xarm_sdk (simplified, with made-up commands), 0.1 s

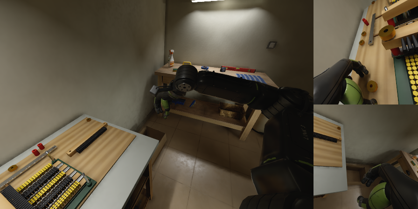R 467 -284 262, -1 0 -100, 100 0 -1, 30, tips 15 24 124, 24 69 125, 6 69 125, -10 40 66, -21 39 59. L 501 570 43, 0 0 -100, -92 40 0, 62, tips 15 -8 124, 24 -85 125, 6 -85 125, -10 -40 66, -21 -39 60. Base. Camera 100 -43 590, 73 -42 -54, -50 -87 0
right.set_servo_cartesian([466.7, -283.5, 262.3, -179.7, 0.1, 90.0])
right.set_gripper_position(265)
right.move_thumb(15.0, 24.1, 124.2)
right.move_index(23.8, 68.9, 125.0)
right.move_middle(6.4, 69.2, 125.4)
right.move_ring(-9.6, 40.2, 66.3)
right.move_little(-21.3, 38.8, 59.2)
left.set_servo_cartesian([501.4, 569.6, 42.7, 179.8, 0.1, -113.8])
left.set_gripper_position(553)
left.move_thumb(15.1, -7.9, 124.1)
left.move_index(23.8, -85.2, 125.1)
left.move_middle(6.2, -85.4, 125.2)
left.move_ring(-9.6, -39.9, 65.9)
left.move_little(-21.0, -38.9, 59.5)
base.move(0.0, 0.0, 0.0)

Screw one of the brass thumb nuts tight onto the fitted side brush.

right.set_servo_cartesian([467.1, -283.5, 262.1, -179.7, 0.1, 90.0])
right.set_gripper_position(266)
right.move_thumb(15.5, 24.6, 124.1)
right.move_index(23.7, 69.0, 125.0)
right.move_middle(6.4, 69.3, 125.3)
right.move_ring(-9.7, 40.2, 66.5)
right.move_little(-21.1, 38.7, 59.2)
left.set_servo_cartesian([502.0, 568.9, 43.0, 179.8, 0.1, -113.8])
left.move_thumb(15.2, -8.0, 124.2)
left.move_index(23.8, -85.0, 125.1)
left.move_middle(6.2, -85.2, 125.2)
left.move_ring(-9.6, -40.0, 65.9)
left.move_little(-20.9, -39.3, 59.4)
